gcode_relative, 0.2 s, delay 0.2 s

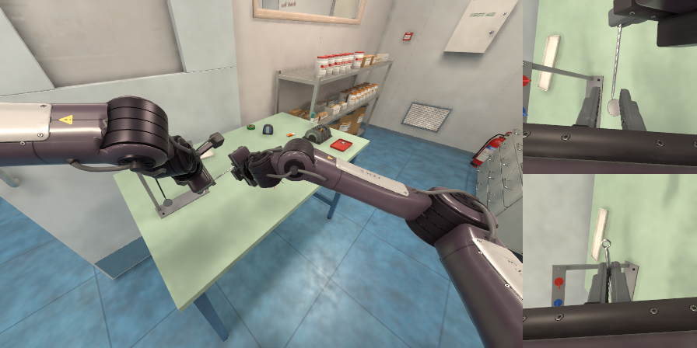R 608 123 1027, 72 51 -47, -18 -52 -83, 3. L 524 195 1045, 66 5 -75, -57 -62 -54, 24. Base. Camera 142 6 1368, 78 5 -63, 7 -100 0

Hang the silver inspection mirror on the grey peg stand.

T1 G91 G1 X0.1 Y2.7 Z3.1 A-4.7 B-4.6 C4.4 S0.4
T2 G91 G1 X-18.1 Y23.8 Z24.3 A0.0 B0.0 C0.0 S25.7
